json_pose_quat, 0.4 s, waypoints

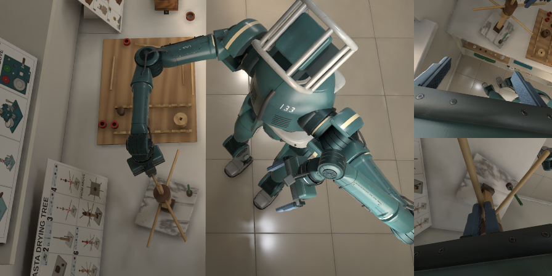R 538 -118 250, 3 15 -99, -98 21 0, 9. L 313 218 475, 46 -27 -85, -52 -85 -1, 110. Base. Camera 652 295 1614, -24 -26 -94, -76 65 1
{"right": {"position": [0.538, -0.118, 0.250], "rotation": [0.061, -0.625, 0.777, 0.049], "gripper": 0.009}, "left": {"position": [0.313, 0.218, 0.475], "rotation": [0.070, 0.925, -0.262, 0.267], "gripper": 0.110}, "base": [0.000, 0.000, 0.000]}

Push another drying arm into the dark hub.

{"right": {"position": [0.540, -0.110, 0.250], "rotation": [0.061, -0.626, 0.776, 0.049], "gripper": 0.000}, "left": {"position": [0.313, 0.218, 0.474]}}
